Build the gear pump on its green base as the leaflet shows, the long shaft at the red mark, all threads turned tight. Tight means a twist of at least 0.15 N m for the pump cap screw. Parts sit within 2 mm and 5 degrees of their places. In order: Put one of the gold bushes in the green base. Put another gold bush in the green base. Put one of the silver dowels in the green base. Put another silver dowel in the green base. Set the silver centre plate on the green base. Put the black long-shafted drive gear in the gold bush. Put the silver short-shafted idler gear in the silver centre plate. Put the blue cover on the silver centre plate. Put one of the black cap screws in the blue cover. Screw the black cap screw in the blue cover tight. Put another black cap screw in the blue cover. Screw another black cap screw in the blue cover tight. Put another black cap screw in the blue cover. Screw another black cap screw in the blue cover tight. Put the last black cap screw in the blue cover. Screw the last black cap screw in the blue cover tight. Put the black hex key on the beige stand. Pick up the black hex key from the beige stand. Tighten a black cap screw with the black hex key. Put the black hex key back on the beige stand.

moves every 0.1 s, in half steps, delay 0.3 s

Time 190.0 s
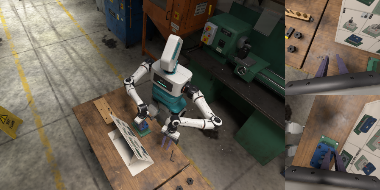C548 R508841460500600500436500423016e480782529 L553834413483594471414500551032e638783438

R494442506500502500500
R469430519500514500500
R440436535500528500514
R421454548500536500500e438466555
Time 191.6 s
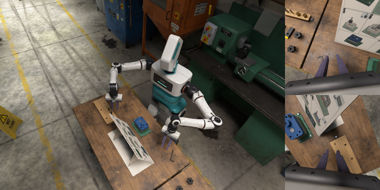C548 R449827496500600500400500507030e450774568 L553834413483594471414500551032e638783438

R495548503499504502500
R500524500
hold
hold
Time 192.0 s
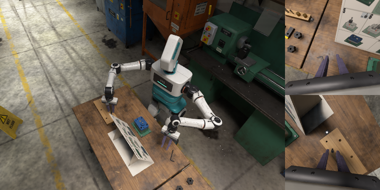C548 R441843501500600500402500519030e447781576 L553834413483594471414500551032e638783438

R500504500
R501508498500498500470
hold
hold
hold
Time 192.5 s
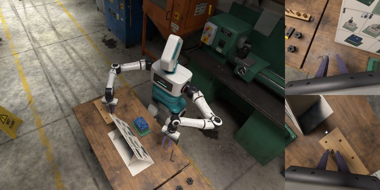C548 R441845501499600500402500520030e447783576 L553834413483594471414500551032e638783438

hold
hold
hold
hold
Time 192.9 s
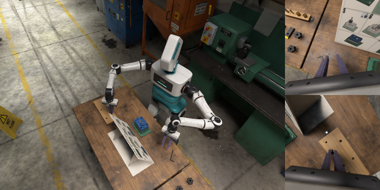C548 R441846501500600500402500519012e447783576 L553834413483594471414500551032e638783438

R500470500
R504440499500494500500
R524430491500460500500
R546436481500422500500
R559452475500404500500
R563470474502396501500
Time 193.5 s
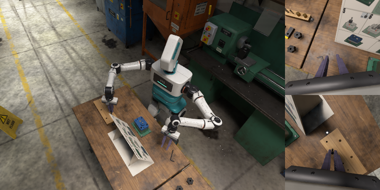C548 R442840501500600500402500517012e447780576 L553834413483594471414500551032e638783438

R563482474502394501500
R564486472501394498500
R564488472501392498500
R563488474500392500500
